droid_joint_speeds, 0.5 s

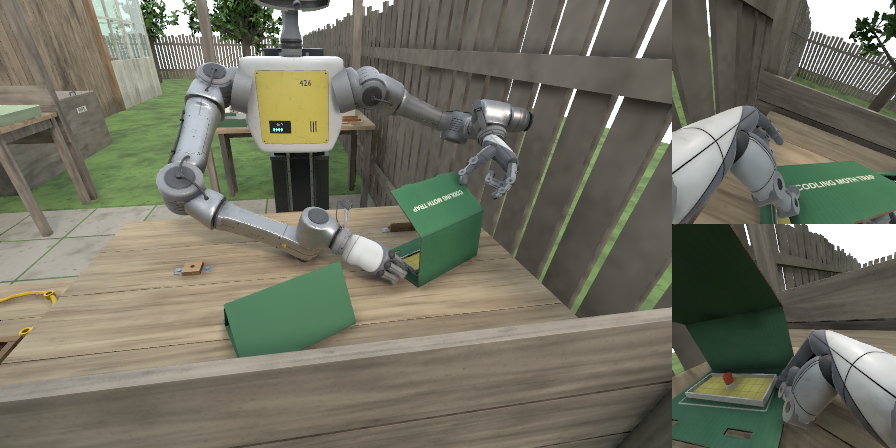R joints 59 17 -87 80 -18 -14 138, 566 264 13, -18 76 -62, 88 41 24, 0, tips 22 47 87, 18 53 135, 7 47 80, -11 44 71. L joints -20 65 31 115 -99 53 -123, 486 447 181, 39 -65 -65, -82 -56 6, 45, tips 12 -8 129, 16 -91 132, 7 -47 80, -11 -44 71. Torso joints 678. Base. Camera 1135 63 471, -86 6 -50, 7 100 1

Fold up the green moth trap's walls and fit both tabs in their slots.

[-0.01, -0.01, 0.00, -0.01, -0.01, 0.01, 0.00, 1.00, 0.000, 0.000, 0.000, 0.000, 0.000, 0.000, 0.000, 0.000, 0.000, 0.000, 0.000, 0.000, -0.17, -0.42, -0.08, 0.14, -0.32, -0.55, -0.47, 0.54, 0.001, 0.002, 0.000, 0.000, 0.000, 0.000, 0.000, 0.000, 0.000, 0.000, 0.000, 0.000, 0.003, 0.000, 0.000, 0.000]
